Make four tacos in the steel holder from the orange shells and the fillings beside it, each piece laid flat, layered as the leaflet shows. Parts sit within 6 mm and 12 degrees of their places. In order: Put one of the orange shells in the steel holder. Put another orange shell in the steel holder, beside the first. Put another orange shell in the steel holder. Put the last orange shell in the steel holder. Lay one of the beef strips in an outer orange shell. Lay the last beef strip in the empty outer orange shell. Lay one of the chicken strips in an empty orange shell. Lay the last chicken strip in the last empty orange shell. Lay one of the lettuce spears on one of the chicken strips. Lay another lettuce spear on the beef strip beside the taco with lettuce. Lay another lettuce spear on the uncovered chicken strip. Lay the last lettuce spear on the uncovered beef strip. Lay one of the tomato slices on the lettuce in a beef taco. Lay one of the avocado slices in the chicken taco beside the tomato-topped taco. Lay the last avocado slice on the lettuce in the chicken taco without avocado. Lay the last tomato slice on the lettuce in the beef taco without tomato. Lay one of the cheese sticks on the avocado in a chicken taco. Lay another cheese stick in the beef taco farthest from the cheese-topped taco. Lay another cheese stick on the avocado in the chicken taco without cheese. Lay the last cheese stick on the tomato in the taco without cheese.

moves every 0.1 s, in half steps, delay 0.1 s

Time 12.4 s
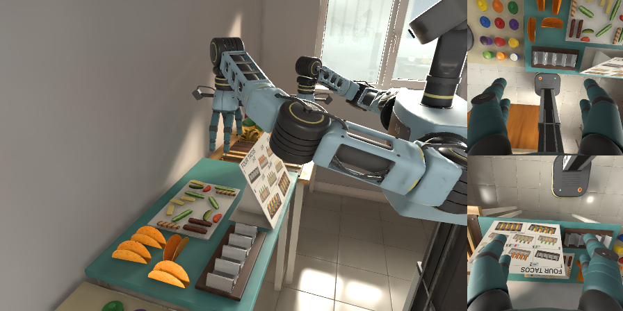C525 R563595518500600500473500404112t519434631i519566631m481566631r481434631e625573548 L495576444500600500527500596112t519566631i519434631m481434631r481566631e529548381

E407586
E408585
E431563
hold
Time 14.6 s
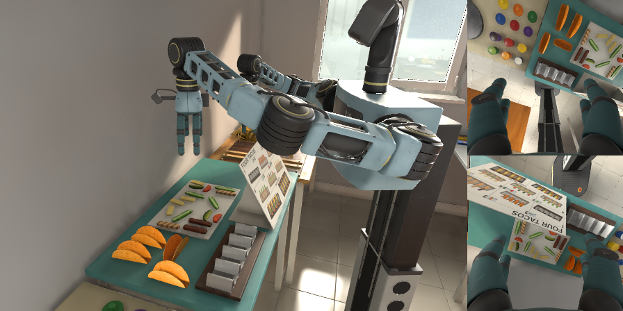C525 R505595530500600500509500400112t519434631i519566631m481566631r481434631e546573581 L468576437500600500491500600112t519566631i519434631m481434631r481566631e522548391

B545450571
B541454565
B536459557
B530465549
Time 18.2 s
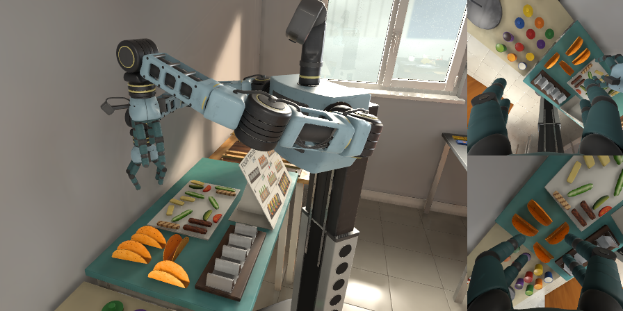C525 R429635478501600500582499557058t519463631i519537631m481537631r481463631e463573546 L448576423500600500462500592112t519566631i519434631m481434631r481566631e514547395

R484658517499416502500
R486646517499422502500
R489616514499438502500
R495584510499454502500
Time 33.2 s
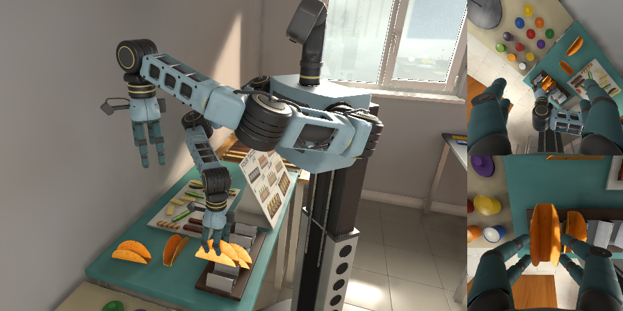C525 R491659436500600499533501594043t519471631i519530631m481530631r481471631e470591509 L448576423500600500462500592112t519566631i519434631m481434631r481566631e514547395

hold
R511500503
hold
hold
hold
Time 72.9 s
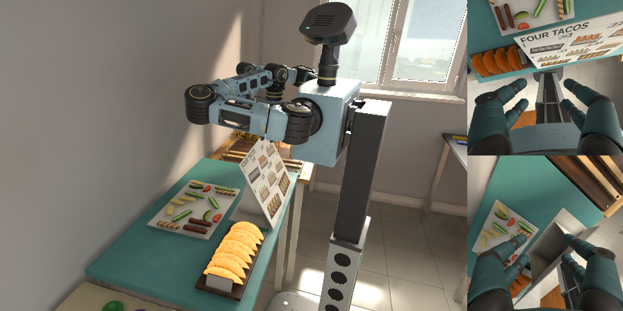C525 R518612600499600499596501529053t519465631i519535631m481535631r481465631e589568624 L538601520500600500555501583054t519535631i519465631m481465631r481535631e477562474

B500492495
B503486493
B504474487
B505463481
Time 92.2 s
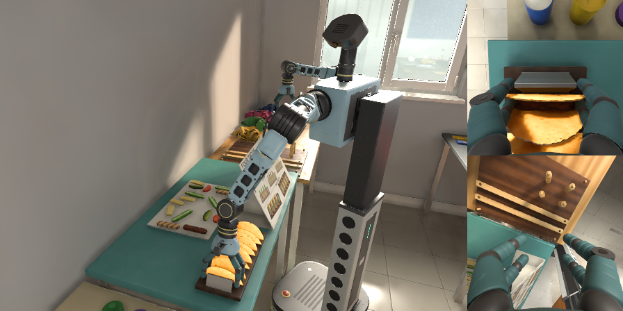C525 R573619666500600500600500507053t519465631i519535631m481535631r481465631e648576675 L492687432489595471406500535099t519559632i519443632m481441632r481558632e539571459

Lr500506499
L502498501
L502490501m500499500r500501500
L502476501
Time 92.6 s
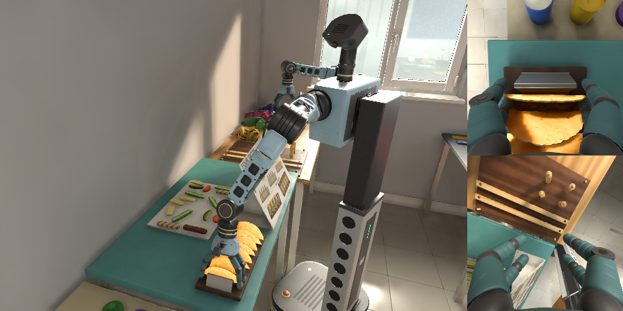C525 R573619666500600500600500507053t519465631i519535631m481535631r481465631e648576675 L492687432489595471406500535110t519563631i519437631m481437631r481564631e539570459

L504446500
L504414500e553452489
L497394514e559446490
L485392537e549448496
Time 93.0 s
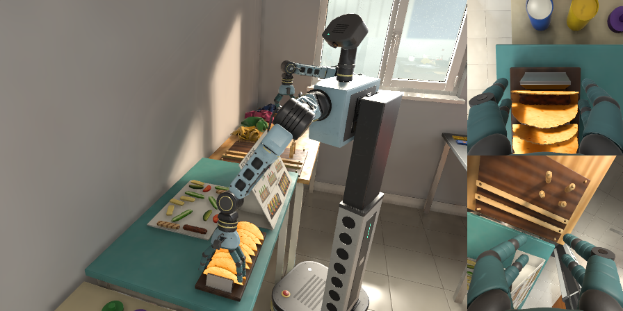C525 R573619666500600500600500507053t519465631i519535631m481535631r481465631e648576675 L492676432489595471406500534110t519563631i519436631m481437631r481563631e545564458

L469418570e521464502
L456454599498500499500e487486507
L446484619
L443502630497500501500
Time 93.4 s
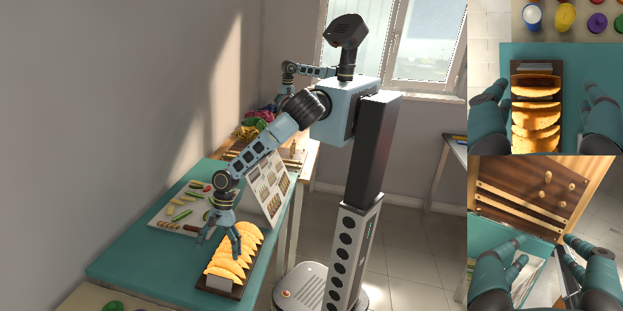C525 R573619666500600500600500507053t519465631i519535631m481535631r481465631e648576675 L486666445490595470406501534110t519563631i519436631m481437631r481563631e546560458

L441510634
L442512636
L443510635499500502500
L443510635499500502500e429552529
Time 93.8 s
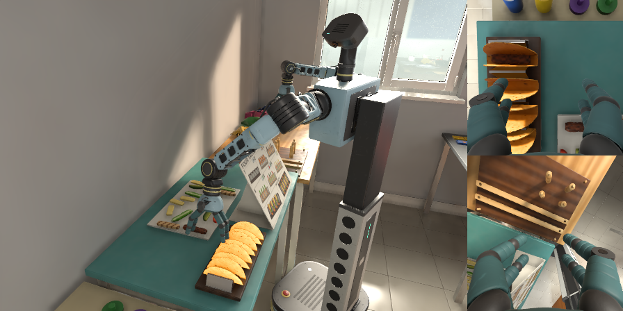C525 R573619666500600500600500507053t519465631i519535631m481535631r481465631e648576675 L477668466489595469406501534110t519563631i519436631m481437631r481563631e536565461

L444510633
L444510628499500502500
L454508609
L465506586499500502500
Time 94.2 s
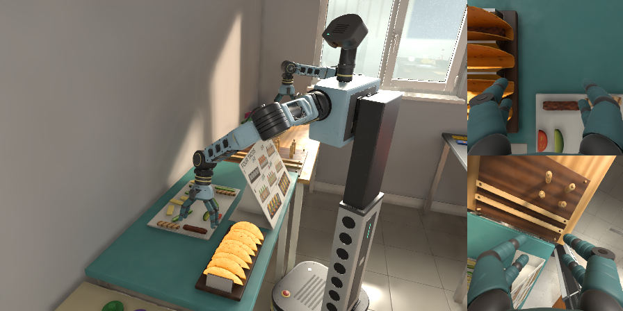C525 R573619666500600500600500507053t519465631i519535631m481535631r481465631e648576675 L468670485489594468406501534110t519563631i519436631m481437631r481563631e525573467

L479504554
L490500529
hold
hold
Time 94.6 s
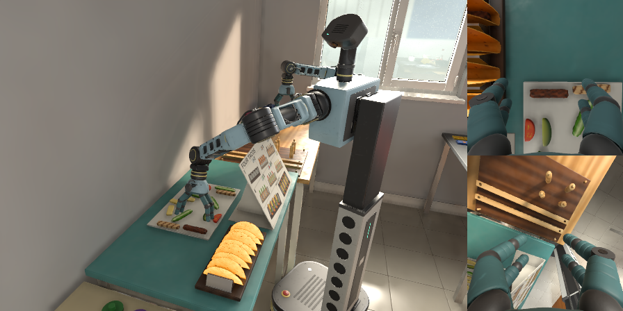C525 R573619666500600500600500507053t519465631i519535631m481535631r481465631e648576675 L465671492489594468406500534110t519563631i519436631m481437631r481563631e521576470

hold
hold
L502518501
L501538503
L499566502
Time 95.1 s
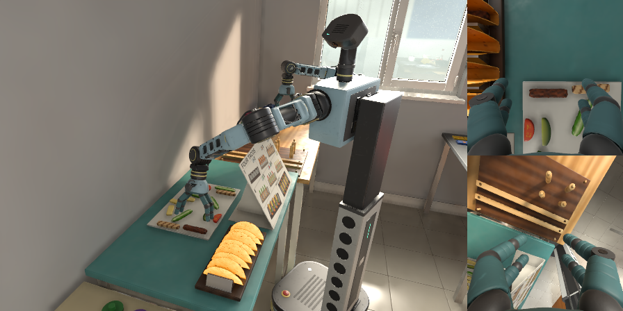C525 R573619666500600500600500507053t519465631i519535631m481535631r481465631e648576675 L464672492489594468406500534110t519563631i519436631m481437631r481563631e520577471

L499582502
L499580502
L502566501
L503542499
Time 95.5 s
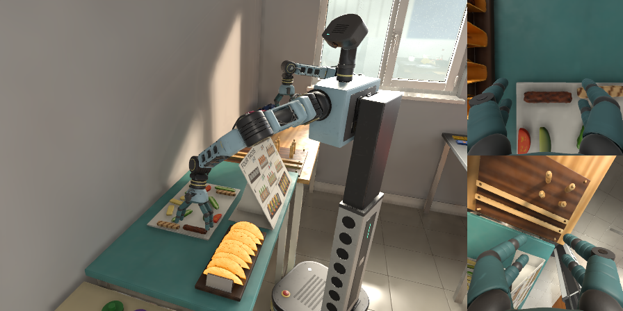C525 R573619666500600500600500507053t519465631i519535631m481535631r481465631e648576675 L464684493489594468406501534110t519563631i519436631m481437631r481563631e515582475

L504522500
L508510497
L513506497
L513502496
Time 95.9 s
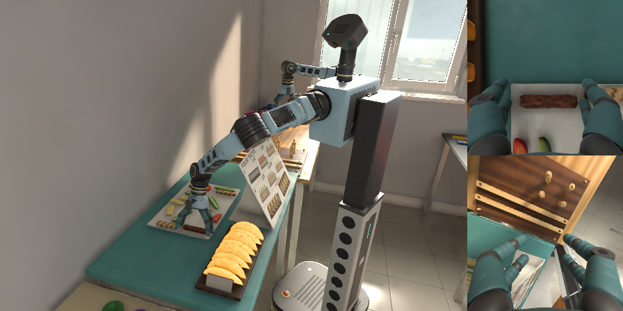C525 R573619667500600500600500507053t519465631i519535631m481535631r481465631e648576675 L464688492488594468406500534110t519563631i519436631m481437631r481564631e515583476

L513498496
L513498497
hold
L502498501
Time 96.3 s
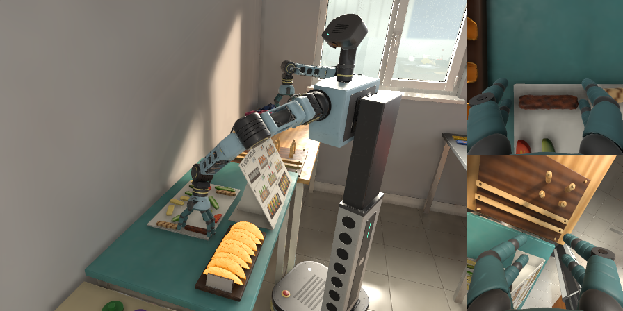C525 R573619666500600500600500507053t519465631i519535631m481535631r481465631e648576675 L466688492488594468406500534110t519563631i519436631m481437631r481564631e515583476

L495500502
L492504503
L494508504
L496506503
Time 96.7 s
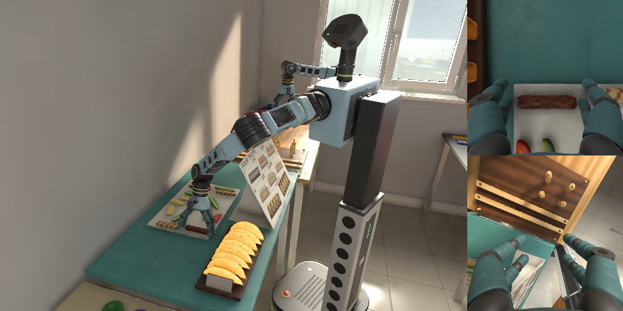C525 R573619666500600500600500507053t519465631i519535631m481535631r481465631e648576675 L465689492489594468406500534110t519563631i519436631m481437631r481563631e515583476

hold
hold
hold
hold
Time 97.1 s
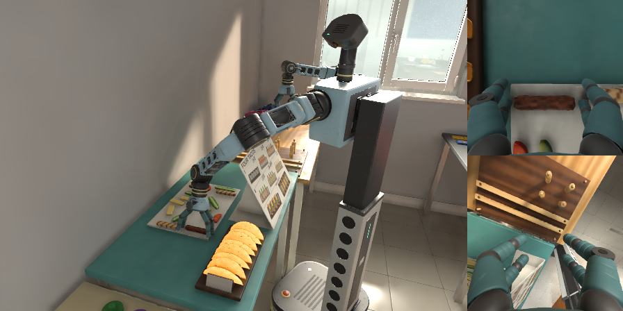C525 R573619666500600500600500507053t519465631i519535631m481535631r481465631e648576675 L465689492488594468406500534110t519563631i519436631m481436631r481563631e514584477

Lt500495500i500505500m500505500r500495500
hold
Lt500495500i500505500m500505500r500494500
Lt500497500i500504500m500506500r500494501
Lt500497501i500505501m500506502r500493502
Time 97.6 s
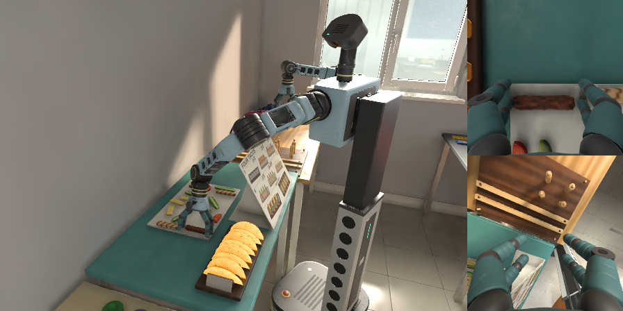C525 R573619667500600500600500507053t519465631i519535631m481535631r481465631e648576675 L464689493488594468406500534098t519557631i519442631m481441631r481560630e514584477

Lt500497501i500504501m500506502r500493502
Li500504501r500493502
Lt500498500m500504501
hold
hold
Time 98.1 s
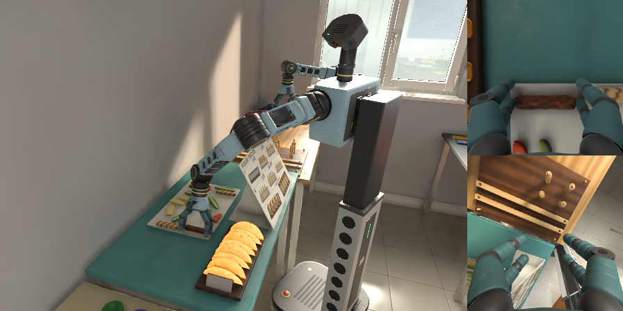C525 R573619667500600500600500507053t519465631i519535631m481535631r481465631e648576675 L464689493488594469406500534090t519553632i519447632m481443632r481558631e514584477

Lr500494501
Lm500504500
hold
Lt500503499i500497499m500501499r500497500
hold
L503496499t500497499i500501499m500499500r500499500
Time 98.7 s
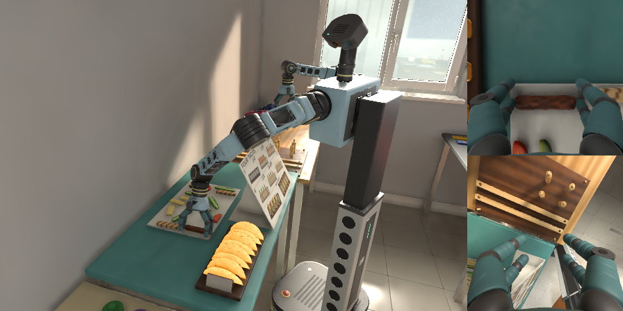C525 R573619667500600500600500507053t519465631i519535631m481535631r481465631e648576675 L464689493488594469406500534093t519555631i519445632m481443631r481558630e514584477

L503482499t500496500
L503460499i500503500
L503424499i500502501m500507502r500493502
L510394498t500498500i500503500m500509501r500492501
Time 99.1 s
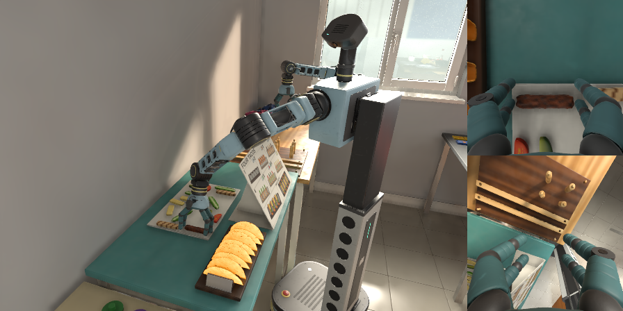C525 R573619666500600500600500507053t519465631i519535631m481535631r481465631e648576675 L464685492488594468406500534087t519551631i519448632m481444631r481556631e516581475

L536382491
L567390483t500499500i500498499m500499499r500501499e573438441
L604426472501500498500t500501500i500499499m500499499r500500499e581440442
L630464465e584444449
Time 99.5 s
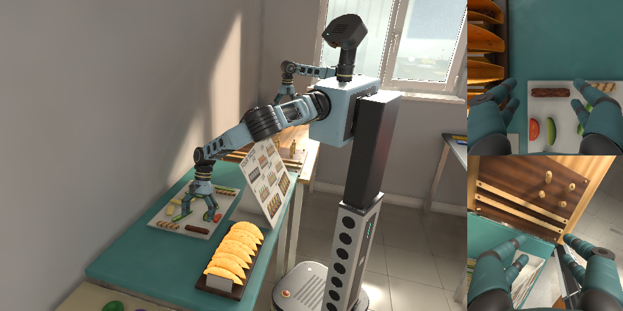C525 R573619666500600500600500507053t519465631i519535631m481535631r481465631e648576675 L472668490488594468406499535085t519550631i519449631m481448631r481552631e526572466

L645494462504500497500r500499500e584446458
L652506461e582446468
L650510462505498496500e578448475
L643510465
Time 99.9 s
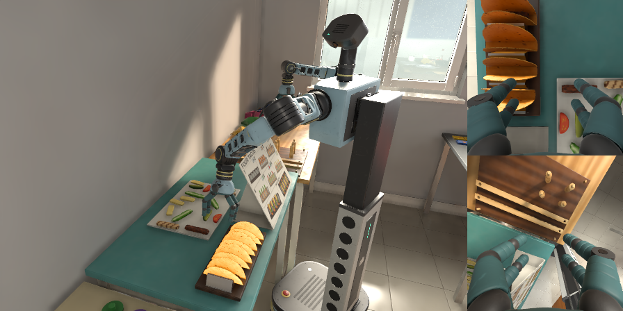C525 R573619666500600500600500507053t519465631i519535631m481535631r481465631e648576675 L494668484488594470406499535086t519551631i519449631m481449631r481551631e539563460

L617508472
L586506481
L550504490503500499500
hold
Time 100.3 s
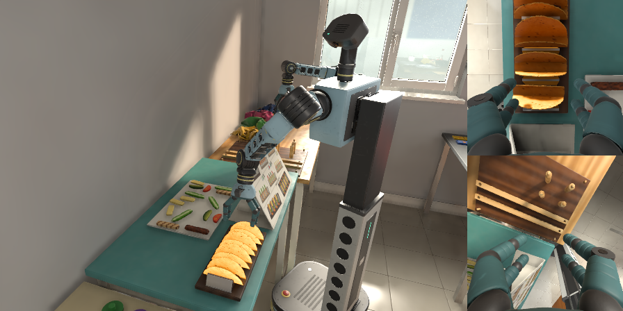C525 R573619667500600500600500507053t519465631i519535631m481535631r481465631e648576675 L509669481489595471406500534086t519551631i519449631m481449631r481551631e546558459

hold
L505500498
hold
hold
L490500502t500507500i500493500m500493500r500507500
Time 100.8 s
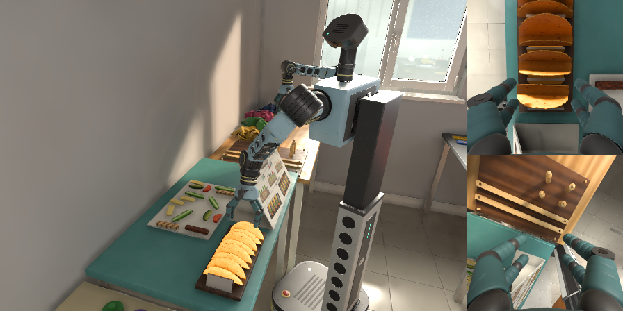C525 R573619666500600500600500507053t519465631i519535631m481535631r481465631e648576675 L510669481489595471406500535086t519551631i519449631m481449631r481551631e547557459

L474500507t500512500i500488500m500488500r500512500
L443500516498500499500
L415502522497500501500
L391502530
